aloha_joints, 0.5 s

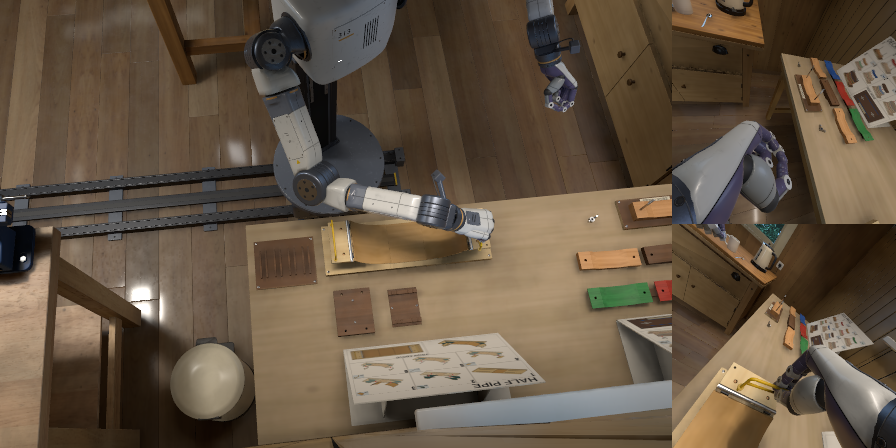R joints 51 10 -36 75 55 -67 -23, 665 9 146, 11 18 -98, 53 82 21, 0, tips 15 41 124, 23 49 125, 6 49 124, -10 42 56, -22 41 51. L joints 60 88 -69 121 53 -50 134, 537 379 201, 53 -58 -62, -43 -81 39, 0, tips 16 -41 104, 19 -51 106, 7 -44 63, -10 -43 57, -22 -42 51. Torso joints 704. Base. Camera 859 -592 1528, -28 21 -94, 57 82 1
[1.055, 1.532, -1.213, 2.108, 0.927, -0.873, 2.342, 0.00, 0.016, -0.041, 0.104, 0.019, -0.051, 0.106, 0.007, -0.044, 0.063, -0.010, -0.043, 0.057, -0.022, -0.042, 0.051, 0.890, 0.180, -0.620, 1.311, 0.963, -1.176, -0.408, 0.00, 0.015, 0.041, 0.124, 0.023, 0.049, 0.125, 0.006, 0.049, 0.124, -0.010, 0.042, 0.056, -0.022, 0.041, 0.051, 0.704, 0.000, 0.000, 0.000]

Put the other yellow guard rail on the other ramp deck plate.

[1.055, 1.532, -1.213, 2.107, 0.927, -0.871, 2.341, 0.00, 0.018, -0.048, 0.099, 0.022, -0.044, 0.101, 0.007, -0.044, 0.066, -0.010, -0.042, 0.058, -0.021, -0.041, 0.054, 0.901, 0.090, -0.664, 1.248, 0.881, -1.121, -0.352, 0.00, 0.016, 0.054, 0.120, 0.023, 0.047, 0.124, 0.006, 0.045, 0.122, -0.010, 0.043, 0.056, -0.021, 0.041, 0.051, 0.704, 0.000, 0.000, 0.000]
